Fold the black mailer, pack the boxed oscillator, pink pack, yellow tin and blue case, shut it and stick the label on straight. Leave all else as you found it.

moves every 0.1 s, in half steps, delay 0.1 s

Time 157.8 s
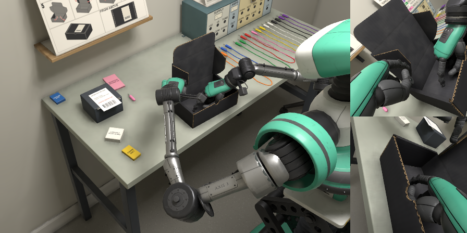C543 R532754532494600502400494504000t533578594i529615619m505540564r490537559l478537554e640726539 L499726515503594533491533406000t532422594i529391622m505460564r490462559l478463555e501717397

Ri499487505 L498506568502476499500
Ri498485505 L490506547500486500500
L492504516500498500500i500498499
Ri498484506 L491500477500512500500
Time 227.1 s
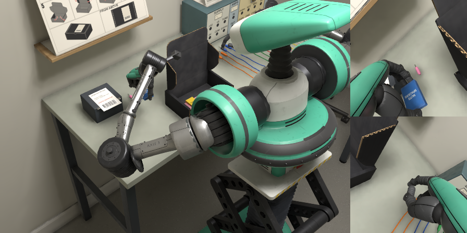C543 R562723586501600499412501547000t533578594i529609621m505540564r490537559l478537554e662694551 L467725522501600499559499419051t515490625i524423626m506424625r490457556l478458551e456708427

B442496509
B438496509
B441496508
B447497507
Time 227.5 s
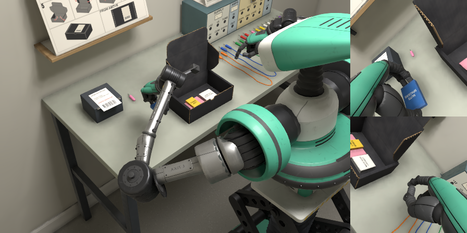C543 R575721567500600500411500545000t533578594i529609621m505540564r490537559l478537554e674694537 L482724500500600500561500421051t515490625i524423626m506424625r490457556l478458551e471707408

B458498506
L498502504500500500500 B472499505
hold
hold
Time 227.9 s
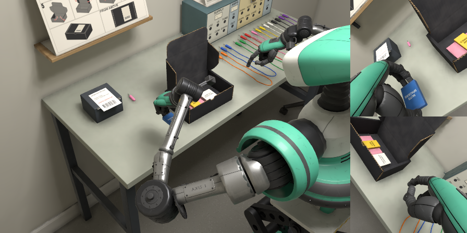C543 R583721554500600501410500544000t533578594i529609621m505540564r490537559l478537554e683694525 L492723486500600500562501422051t515490625i524423626m506424625r490457556l478458551e483707392

hold
hold
hold
hold
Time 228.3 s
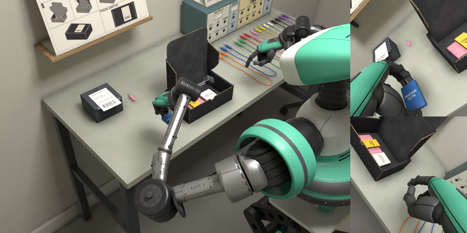C543 R582722556500600500410500544000t533578594i529609621m505540564r490537559l478537554e684694524 L491724488500600500562500422051t515490625i524423626m506424625r490457556l478458551e484708392

hold
hold
L527502534
L560502565
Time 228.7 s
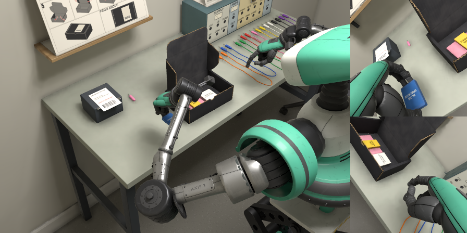C543 R582722555500600500410500544000t533578594i529609621m505540564r490537559l478537554e684694524 L491724488500600500563500422051t515490625i524423626m506424625r490457556l478458551e484708392

L578502584
L578502584
L575502584
L575502584e532502603
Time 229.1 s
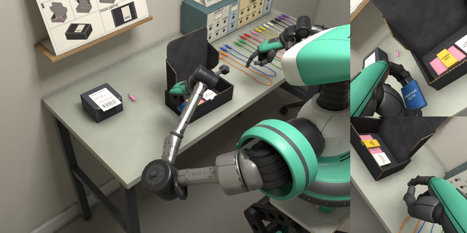C543 R583722555500600500410500544000t533578594i529609621m505540564r490537559l478537554e684694524 L506725504500600499562499422051t515490625i524423626m506424625r490457556l478458551e487713412

L575502584e538496596
L577502582e543494593
L577504582503502500500e549494588
L574504582e553490583
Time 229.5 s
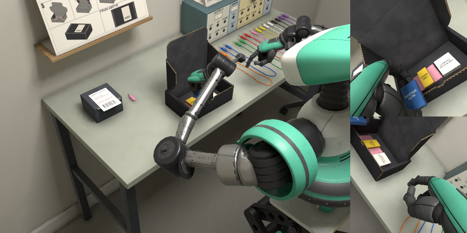C543 R583722555500600500410500544000t533578594i529609621m505540564r490537559l478537554e683694524 L521725521500600499562499422051t515490625i524423626m506424625r490457556l478458551e495712433

L574502582e552472578
L571502577e546462570
L546502550e529472543
Li500507499m499506499
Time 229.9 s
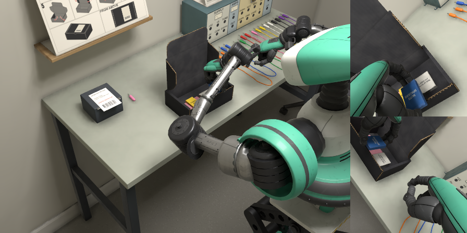C543 R583722555500600500410500544000t533578594i529609621m505540564r490537559l478537554e684694524 L536726537500600499562499421051t515490625i524423626m506424625r490457556l478458551e505707450

L498498501
hold
hold
hold
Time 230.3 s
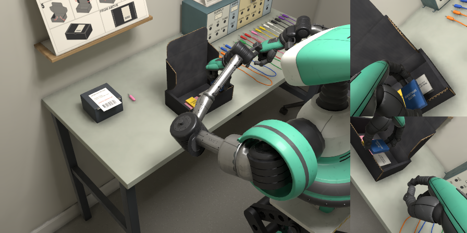C543 R582721555500600500410500544000t533578594i529609621m505540564r490537559l478537554e684694524 L537726538500600500562500421051t515490625i524423626m506424625r490457556l478458551e506706452

L484506522
L468514541
L462528550
L469540542
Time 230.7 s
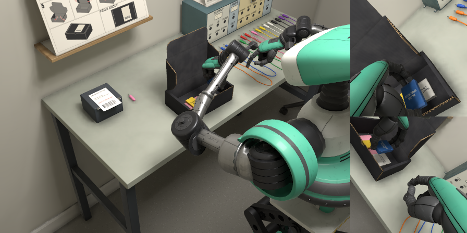C543 R583722555500600500410500544000t533578594i529609621m505540564r490537559l478537554e684694524 L533728544500600500562499421051t515490625i524423626m506424625r490457556l478458551e507706452

L482554526
L493562510
L498556501
L499544498
